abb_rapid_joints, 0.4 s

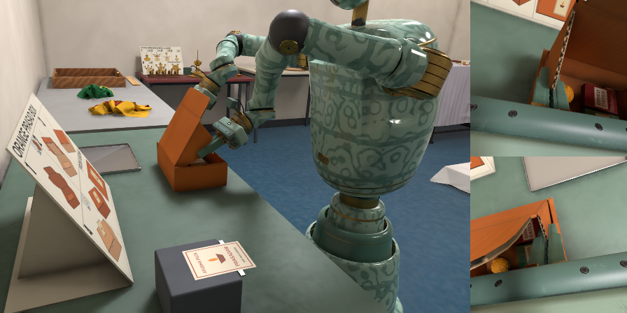R joints 110 53 -109 124 -153 77 59, 550 -207 139, 61 5 -79, 6 -100 -2, 2. L joints 120 -10 -133 107 -164 98 114, 538 -4 103, 85 12 -51, 16 -99 3, 2. Torso joints 250. Base. Camera 747 902 428, -30 -89 -34, -95 30 4
T_ROB_R: MoveAbsJ [109.8,52.6,-108.5,124.1,-152.8,77.4,59.1], vmax, fine, tool0;
T_ROB_R: g_MoveTo 2.2;
T_ROB_L: MoveAbsJ [119.6,-10.1,-133.0,106.7,-164.2,97.9,114.4], vmax, fine, tool0;
T_ROB_L: g_MoveTo 2.1;
Set_torso [249.5];
Set_base [0.0,0.0,0.0];

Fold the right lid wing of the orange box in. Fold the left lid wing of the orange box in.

T_ROB_R: MoveAbsJ [109.6,53.1,-108.2,124.0,-151.7,76.3,58.1], vmax, fine, tool0;
T_ROB_R: g_MoveTo 42.2;
T_ROB_L: MoveAbsJ [119.6,-10.6,-133.2,106.1,-163.9,98.1,113.8], vmax, fine, tool0;
T_ROB_L: g_MoveTo 0.0;
